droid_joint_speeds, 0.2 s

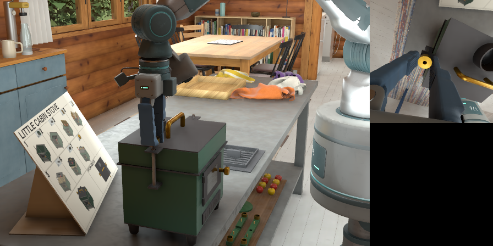R joints -30 44 78 0 58 -138, 598 326 264, 0 0 -100, -22 -98 0, 28. Torso joints 241. Base. Camera 479 1291 590, 5 -96 -29, -100 -5 0

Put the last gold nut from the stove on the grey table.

[0.01, -0.04, -0.01, 0.00, 0.06, -0.02, 0.99, 0.000, 0.000, 0.000, 0.00]
